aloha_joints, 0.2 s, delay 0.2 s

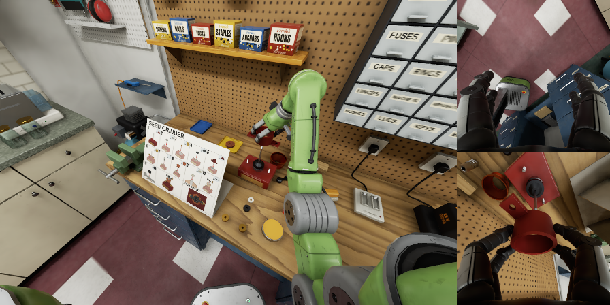R joints 6 7 93 40 76 -152 -46, 592 -200 261, 43 15 -89, -35 94 -1, 61, tips 19 -38 146, 18 38 146, -18 37 146, -18 -38 146. L joints 78 7 87 20 117 151 -132, 179 668 98, 0 0 -100, 99 15 0, 126, tips 18 74 147, 18 -74 147, -18 -74 147, -18 74 147. Torso joints 673. Base. Head -6 44. Camera 113 -6 643, 71 -7 -70, -10 -99 0
[1.366, 0.124, 1.515, 0.352, 2.045, 2.641, -2.308, 1.00, 0.018, 0.074, 0.147, 0.018, -0.074, 0.147, -0.018, -0.074, 0.147, -0.018, 0.074, 0.147, 0.105, 0.118, 1.616, 0.706, 1.321, -2.645, -0.799, 0.48, 0.019, -0.038, 0.146, 0.018, 0.038, 0.146, -0.018, 0.037, 0.146, -0.018, -0.038, 0.146, 0.673, 0.000, 0.000, 0.000, -0.100, 0.776]

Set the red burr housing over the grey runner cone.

[1.367, 0.123, 1.514, 0.354, 2.046, 2.640, -2.308, 1.00, 0.018, 0.074, 0.147, 0.018, -0.074, 0.147, -0.018, -0.074, 0.147, -0.018, 0.074, 0.147, 0.097, -0.041, 1.560, 0.871, 1.246, -2.562, -0.863, 0.36, 0.018, -0.021, 0.144, 0.018, 0.012, 0.141, -0.018, 0.012, 0.140, -0.018, -0.012, 0.140, 0.673, 0.000, 0.000, 0.000, -0.101, 0.776]
